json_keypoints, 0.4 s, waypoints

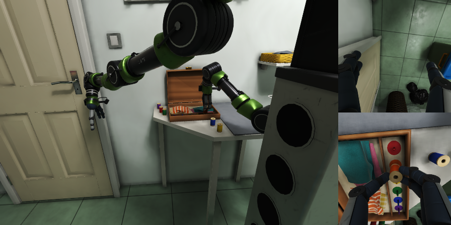R 572 49 850, 1 0 -100, -100 0 -1, 16, tips 0 -17 145, 12 17 146, -12 16 147. L 529 683 818, 0 0 -100, -100 0 0, 126, tips 0 75 145, 12 -74 147, -12 -74 147. Base. Camera -313 316 1200, 92 -5 -39, -7 -100 -4
{"right": {"points": [571.1, 48.4, 970.3, 589.9, 48.7, 850.4, 553.5, 48.9, 850.2], "thumb": [0.0, -16.9, 144.9], "index": [11.5, 16.8, 146.2], "middle": [-11.5, 16.4, 146.5]}, "left": {"points": [529.8, 682.9, 938.0, 456.4, 682.5, 818.2, 602.5, 682.6, 817.7], "thumb": [0.0, 75.2, 145.4], "index": [11.5, -74.1, 146.5], "middle": [-11.5, -74.1, 146.5]}, "base": [0.0, 0.0, 0.000]}

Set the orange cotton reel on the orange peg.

{"right": {"points": [570.5, 49.2, 956.3, 582.5, 48.7, 836.4, 560.9, 48.9, 836.2], "thumb": [0.0, -5.0, 140.8], "index": [11.5, 6.6, 142.8], "middle": [-11.5, 5.9, 142.2]}, "left": {"points": [529.7, 682.8, 938.0, 456.4, 682.6, 818.2, 602.5, 682.6, 817.9]}, "base": [0.0, -0.7, 0.000]}
